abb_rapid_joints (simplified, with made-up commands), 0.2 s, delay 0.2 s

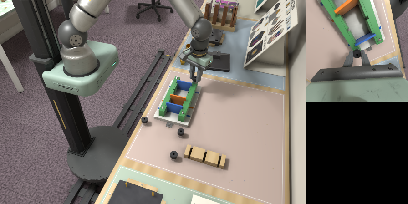R joints -44 43 -49 104 40 52 93, 547 77 76, 0 0 -100, -90 43 0, 23. Torso joints 534. Camera 661 -758 754, -25 66 -71, 94 33 -2
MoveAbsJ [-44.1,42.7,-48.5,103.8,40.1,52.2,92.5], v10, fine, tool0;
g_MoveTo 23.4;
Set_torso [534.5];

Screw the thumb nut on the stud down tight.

MoveAbsJ [-46.1,44.4,-51.7,103.8,43.0,53.6,107.1], v80, fine, tool0;
g_MoveTo 36.4;
